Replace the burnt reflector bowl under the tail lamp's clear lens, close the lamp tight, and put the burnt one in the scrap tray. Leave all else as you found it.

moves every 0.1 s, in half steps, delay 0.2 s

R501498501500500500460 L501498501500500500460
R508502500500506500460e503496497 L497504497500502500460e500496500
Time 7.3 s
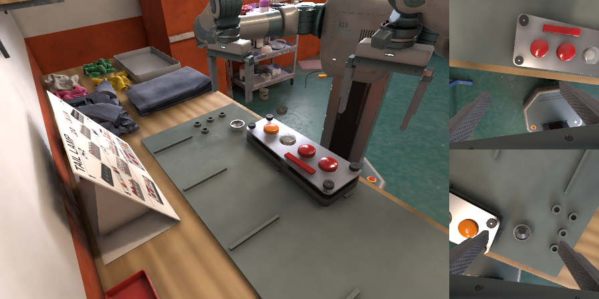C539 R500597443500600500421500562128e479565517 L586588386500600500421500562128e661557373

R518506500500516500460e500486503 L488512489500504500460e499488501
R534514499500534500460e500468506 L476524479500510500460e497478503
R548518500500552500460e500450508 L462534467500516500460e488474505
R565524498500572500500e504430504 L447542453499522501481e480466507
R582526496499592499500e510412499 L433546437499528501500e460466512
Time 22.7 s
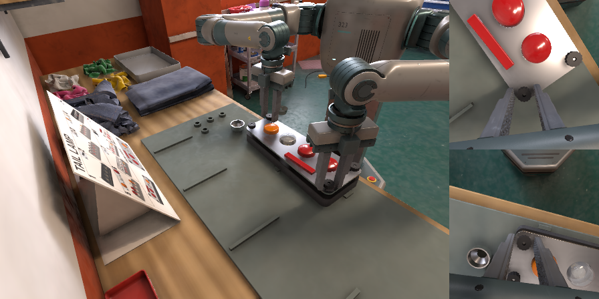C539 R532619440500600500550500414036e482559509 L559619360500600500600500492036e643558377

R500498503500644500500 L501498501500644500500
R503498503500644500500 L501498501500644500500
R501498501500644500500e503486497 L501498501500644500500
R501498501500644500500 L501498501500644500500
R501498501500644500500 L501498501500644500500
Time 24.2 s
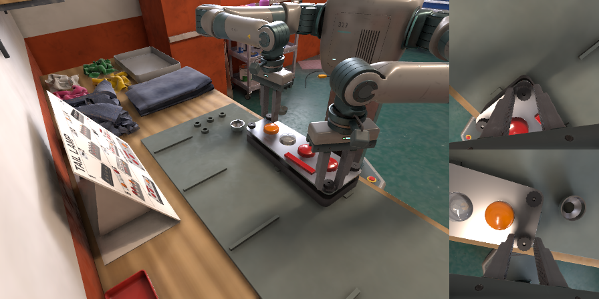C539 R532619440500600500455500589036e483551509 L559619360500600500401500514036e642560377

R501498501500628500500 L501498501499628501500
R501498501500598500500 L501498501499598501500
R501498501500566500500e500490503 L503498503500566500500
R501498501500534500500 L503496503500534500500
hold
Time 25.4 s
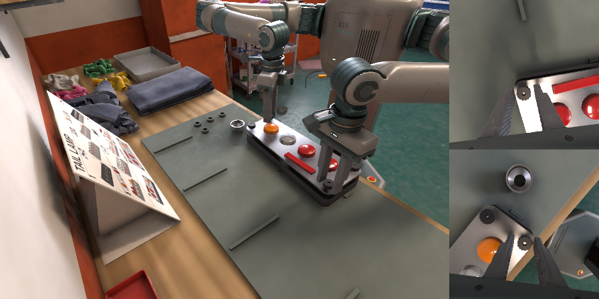C539 R532619440500600500542500591034e483548510 L559619360500600500450500586035e643560377

R501498501500392500500 L500498503500392500500
R501498501500370500500 L500498503500370500500
R501498501500360500500e499518496 L501498501500360500500
R501498501500356500500 L501498501500358500500
R501498501500356500500 L501498501500356500500
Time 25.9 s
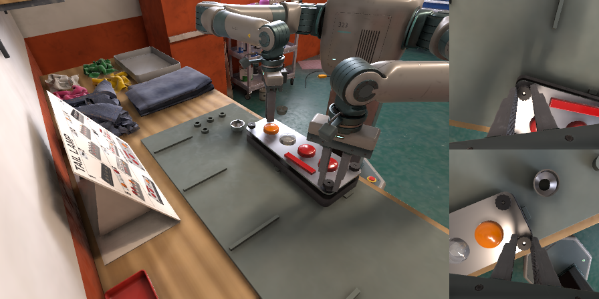C539 R532619440500600500476500597024e483551510 L559619360500600500407500536024e643559377

R501498501500356500500e499512499 L501498501500356500500
R501498501500356500500 L501498501500356500500
R501498501500356500500 L501498501500356500500
R501498501500356500500 L503498503500356500500
R501498501500356500500 L503498503500356500500
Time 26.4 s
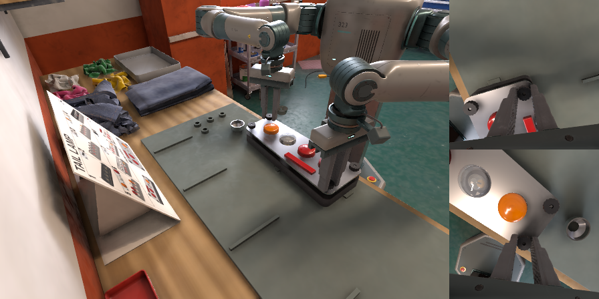C539 R532619441500600500403500526024e483554509 L559618360500600500423500436024e642558377

R501498501500356500500e500512497 L503498503500356500500
R501498501500356500500 L503498503500356500500
R501498501500356500500 L503498503500354500500
R503498500500356500500 L503498503500354500500
R503498500500356500500e502514493 L503498503500356500500
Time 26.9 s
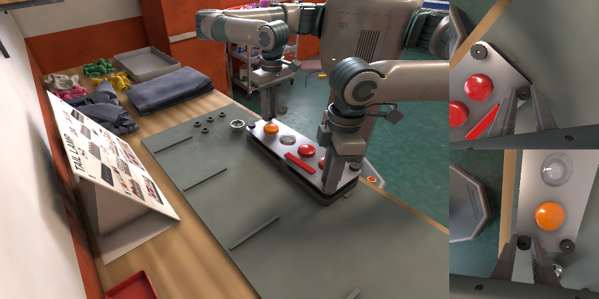C539 R532619440500600500430500428024e482556509 L559618360500600500519500402024e642558377

R503498500500356500500 L503498503500356500500
R503498500500354500500 L501498504500356500500
R503498500500354500500e500510497 L501498504500356500500
R501498501500356500500 L501498504500356500500
R501498501500356500500 L501498504500356500500
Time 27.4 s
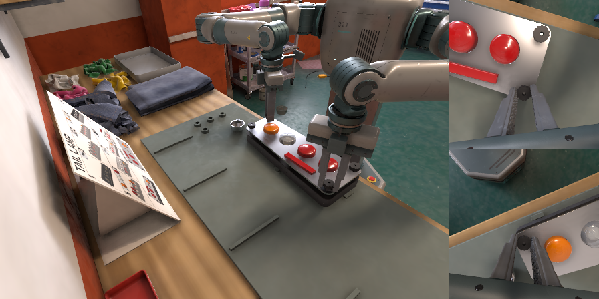C539 R532619440500600500530500404024e482559509 L559618360500600500595500470024e642558377

R501498501500356500500 L501498504500356500500
R501498501499356501500e502510496 L501498504500356500500
R501498501499362501500 L501498504500362500500
R501498501500372500500 L501498504500372500500
R501498501500402500500 L501498504500402500500
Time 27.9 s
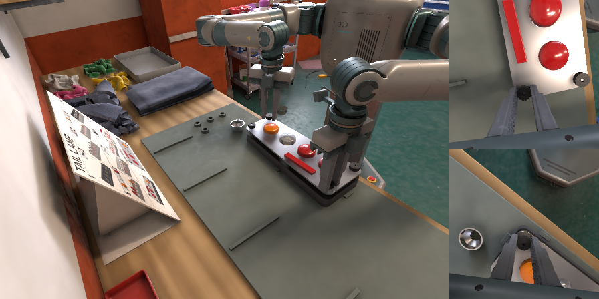C539 R532618440500600500598500480025e482561509 L559618360500600500573500569024e643557377

R501498501500434500500 L501498504500434500500
R501498501500466500500 L501498504500466500500
hold
hold
hold
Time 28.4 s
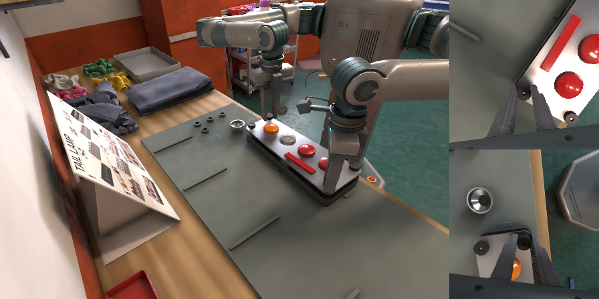C539 R532618440500600500593500536024e482562508 L559618360500600500523500597024e643557377

hold
R501498501499516501515 L500498503500518500515
R501498501499538501512 L500498503500540500512
R501498501500576500500e503492497 L500498503500578500500e494500503
R501498501500608500500e501484499 L501498501500610500500
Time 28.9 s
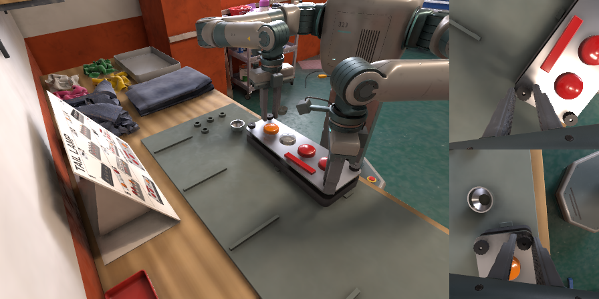C539 R532618440500600500596500529036e482562508 L559618360500600500531500595036e643557377

R501498501500630500500e500460506 L501498501500630500500
R500498503500640500500 L501498501499640501500
R501496501500644500500e503468500 L501498501499642501500
R501498501500644500500 L501498501499644501500
R501498501500644500500 L501498501500644500500
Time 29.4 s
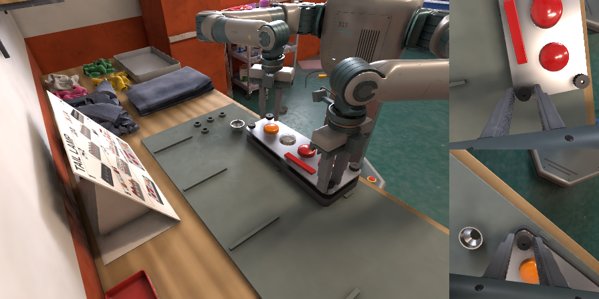C539 R532618440500600500582500442037e482556509 L559618360500600500594500534036e643557377

R501498501500644500500e500488503 L501498501500644500500
R501498501500644500500 L501498501500644500500
R501498501500644500500 L501498501500644500500
R503498503500644500500e503488497 L501498501500644500500
R501498501500644500500 L501498501500644500500
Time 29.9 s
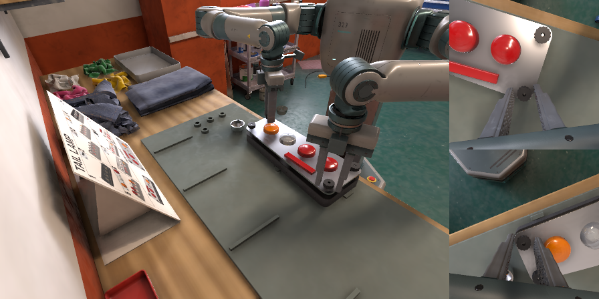C539 R532618440500600500489500401037e483553509 L559618360500600500575500434036e642558377

R501498501500644500500 L503498503500644500500
R501498501500642500500 L503498503499642501500
R500498503500640500500 L503498503499640501500
R501498501500640500500 L501498501500640500500
R501498501500642500500 L501498501500642500500
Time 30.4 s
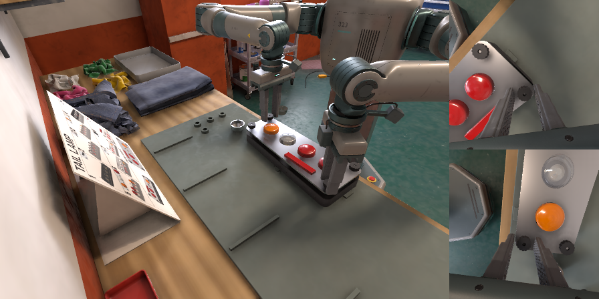C539 R532618440500600500408500461037e483550510 L559618360500600500479500402036e643559377

R501498501500644500500 L500498503500644500500
R501498501500644500500 L501498501500644500500
R501498501500644500500e503486500 L501498501499644499500
R503498503500644500500 L501498501499644499500
R501498501500644500500 L501498501500644500500
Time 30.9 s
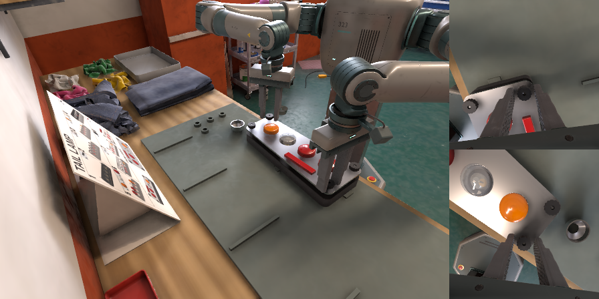C539 R532618440500600500421500561037e483548510 L559618360500600500405500470036e643559377

R501498501500644500500e504474502 L501496501500644500500
R501498501500638500500 L501498501500638500500
R501498501500630500500e507470499 L501498501500630500500
R501498501499602499500 L501498501500602500500
R501498501499568501500 L500498503500570500500
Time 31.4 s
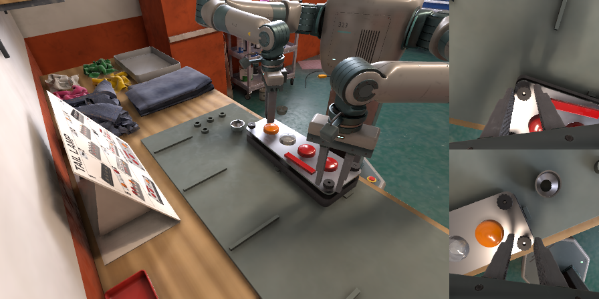C539 R532618440500600500512500599036e484543510 L559618360500600500426500567036e642560377

R501498501499536501500 L500498503500536500500
hold
hold
hold
hold
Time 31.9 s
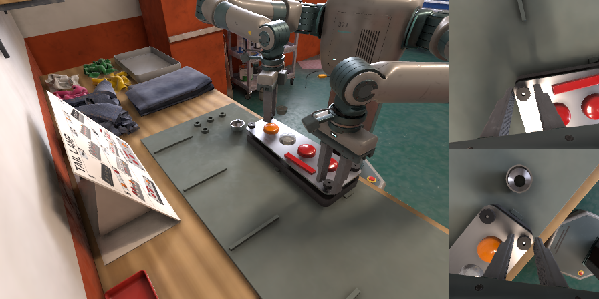C539 R532618440500600500542500591036e485541510 L559618360500600500450500587036e642560377

R501498501500482500464 L501498501499484501464
R501498501500460500500 L501498501499462501500
R501498501500424500500 L503498503500424500500
R501498501500392500500e497518497 L503496503500392500500e493494501
R501498501500370500500 L503496503500370500500
R501498501500360500500 L503496503500360500500
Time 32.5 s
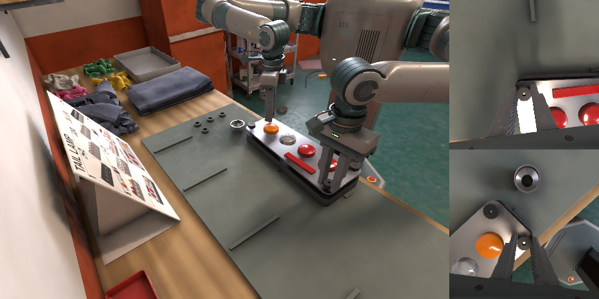C539 R532618440500600500515500599024e484543510 L559618360500600500428500569024e642560377

R501498501500358500500e496520498 L501496504500356500500
R501498501500356500500 L501496504500356500500
R501498501500356500500 L501496504500356500500
R501498501500356500500 L501496504500356500500
R501498501500356500500e500520492 L503496503501356501500
